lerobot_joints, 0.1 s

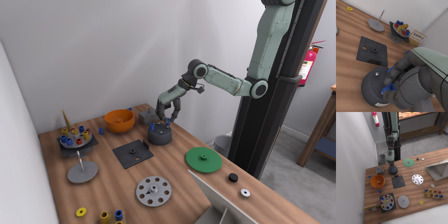R joints 23 -6 120 -4 -78 7, 495 -170 966, 0 0 -100, 87 -50 0, 10, tips 19 39 148, 31 67 150, 8 70 149, -13 51 67. Torso joints 783. Base. Camera 969 372 1401, -57 -66 -48, -77 64 3
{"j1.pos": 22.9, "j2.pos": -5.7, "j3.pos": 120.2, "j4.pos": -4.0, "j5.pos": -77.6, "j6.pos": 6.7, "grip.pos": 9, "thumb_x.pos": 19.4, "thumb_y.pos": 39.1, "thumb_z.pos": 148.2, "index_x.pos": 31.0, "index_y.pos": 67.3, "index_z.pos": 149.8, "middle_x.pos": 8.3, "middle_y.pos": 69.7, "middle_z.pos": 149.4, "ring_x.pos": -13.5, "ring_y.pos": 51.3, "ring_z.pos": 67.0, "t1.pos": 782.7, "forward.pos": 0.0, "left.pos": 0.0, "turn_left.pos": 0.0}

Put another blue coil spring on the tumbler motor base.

{"j1.pos": 22.8, "j2.pos": -5.8, "j3.pos": 120.2, "j4.pos": -4.2, "j5.pos": -77.5, "j6.pos": 6.6, "grip.pos": 0, "thumb_x.pos": 19.5, "thumb_y.pos": 45.1, "thumb_z.pos": 147.1, "index_x.pos": 30.0, "index_y.pos": 64.3, "index_z.pos": 149.7, "middle_x.pos": 7.5, "middle_y.pos": 65.6, "middle_z.pos": 147.4, "ring_x.pos": -13.5, "ring_y.pos": 51.3, "ring_z.pos": 68.0, "t1.pos": 782.7, "forward.pos": 0.0, "left.pos": 0.0, "turn_left.pos": 0.0}
